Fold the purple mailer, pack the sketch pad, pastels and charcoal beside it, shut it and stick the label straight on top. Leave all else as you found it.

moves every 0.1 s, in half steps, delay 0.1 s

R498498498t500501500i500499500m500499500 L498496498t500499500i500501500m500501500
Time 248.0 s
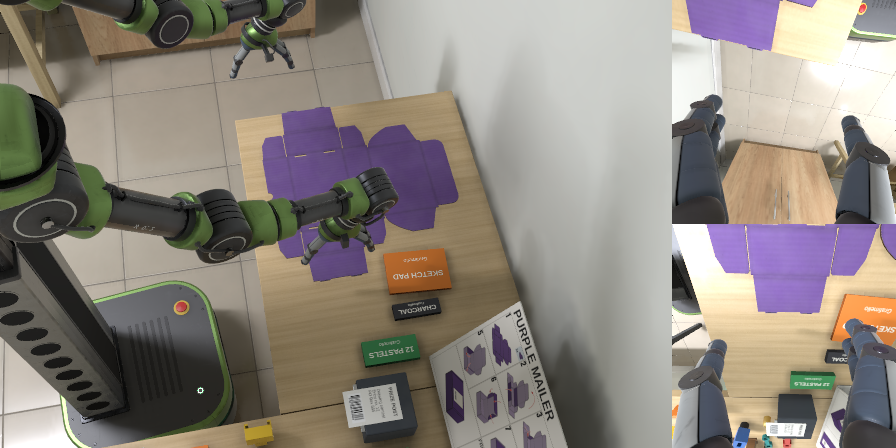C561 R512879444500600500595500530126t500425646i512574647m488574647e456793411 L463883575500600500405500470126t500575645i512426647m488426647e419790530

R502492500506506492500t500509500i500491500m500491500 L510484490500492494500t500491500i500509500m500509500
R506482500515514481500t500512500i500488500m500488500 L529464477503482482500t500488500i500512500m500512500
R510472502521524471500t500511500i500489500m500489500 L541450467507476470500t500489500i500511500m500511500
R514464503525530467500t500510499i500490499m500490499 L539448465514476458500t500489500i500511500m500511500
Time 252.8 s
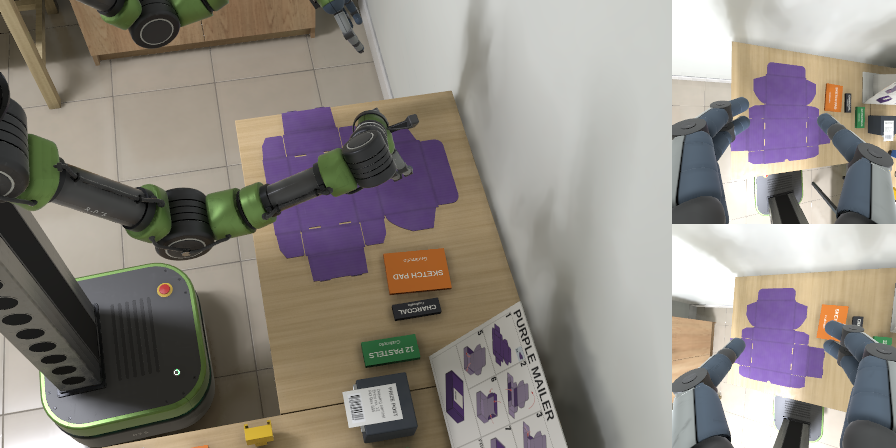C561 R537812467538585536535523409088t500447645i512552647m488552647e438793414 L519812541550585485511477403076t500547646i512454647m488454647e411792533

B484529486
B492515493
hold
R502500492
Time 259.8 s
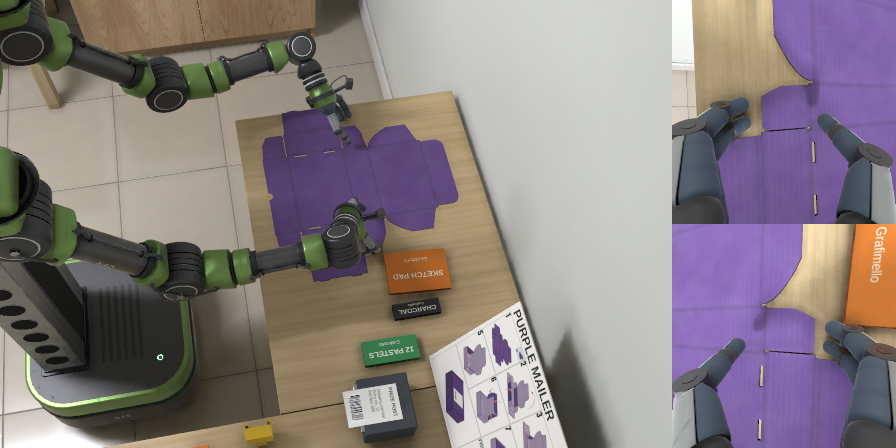C561 R530906473541585533530522407088t500447645i512552647m488551646e428863422 L516906547550585484507478403075t500547646i512454647m488455646e407860542

R466502509 L471504477498502500500
R450502504 L457504474
R438502498m500500501 L443504474
R432502492 L435504476
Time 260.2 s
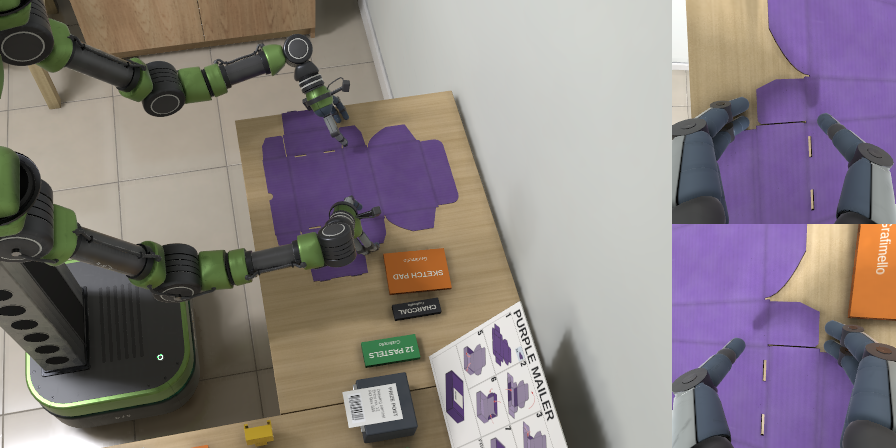C561 R527906473541585533530521407088t500447645i512552647m488552646e424866422 L514906545550585484506478403076t500547646i512454647m488453647e404864540

R426502487 L427504477
R424504485 L425504479
R425504483m500498500 L425504481m500501500
R425504481m500497500 L425504481
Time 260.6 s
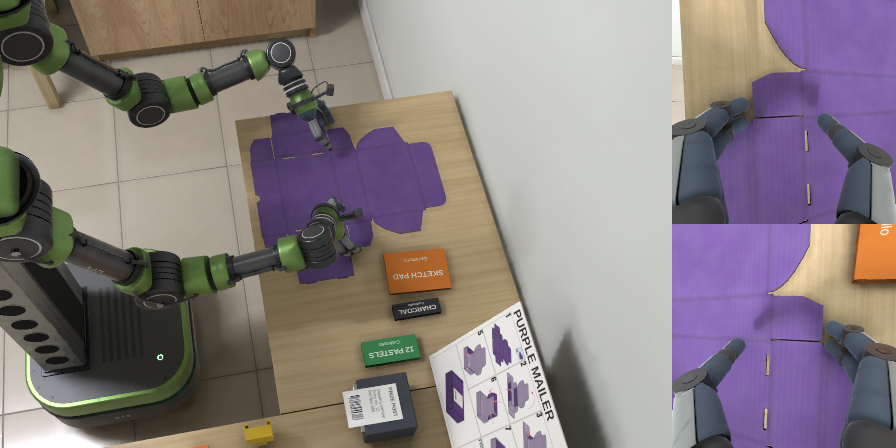C561 R516906472541585533530521407089t500447645i512552647m488554647e415872420 L503906542550585484506478403077t500547646i512454647m488452647e394870537

R425504481 L425504479m500502500
R423502483m500497501 L425504479
R423502483 L425504479m500503501
R425502483m500497501 L425504479
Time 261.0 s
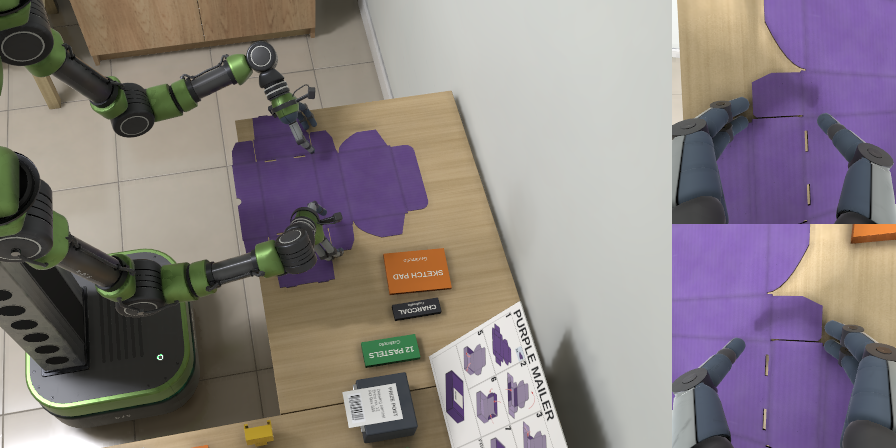C561 R505906469541585533530521407089t500447645i512552647m488553646e404877418 L492906539550585484506478403077t500547646i512454647m488452646e384876533

R425504483 L425504479
R425504483m500496500 L425504479m500503501
R436504486 L437504484m500503500
R456502490m500496500 L458504488m500504500
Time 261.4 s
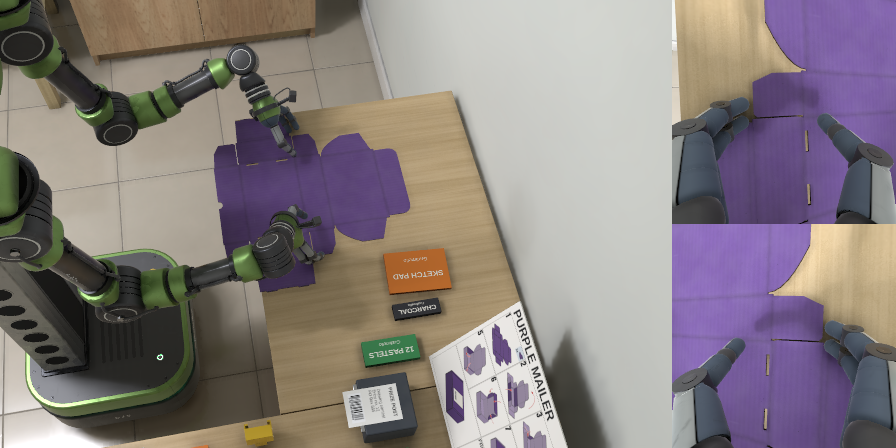C561 R494906466541585533530521407088t500447645i512552647m488553647e393880416 L481906536550585484506478403076t500547646i512454647m488453647e374879530

L478504493
hold
R496502500502502502500
hold
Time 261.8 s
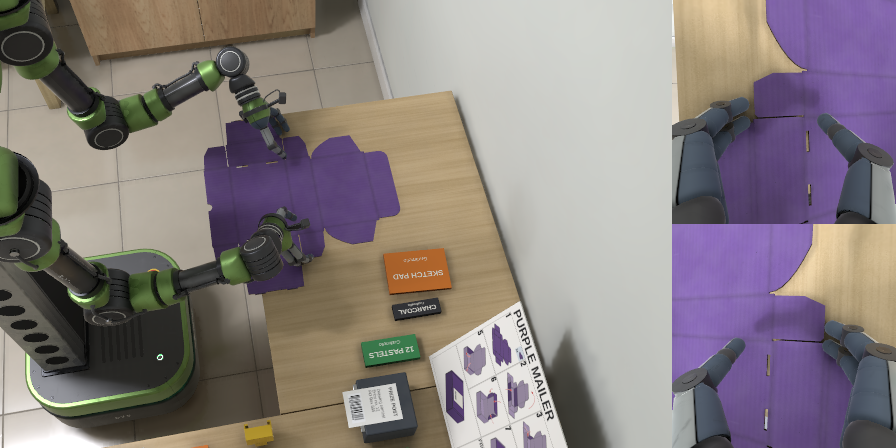C561 R488906465541585533530522407087t500447645i512552647m488551646e388881415 L476906535550585484506478403075t500547646i512454647m488454646e369881528

hold
R504478494m500499501 L484466487502498498500
R516454489 L469436473508496492500
R533434483506498500500 L438432448517494485500m500500501
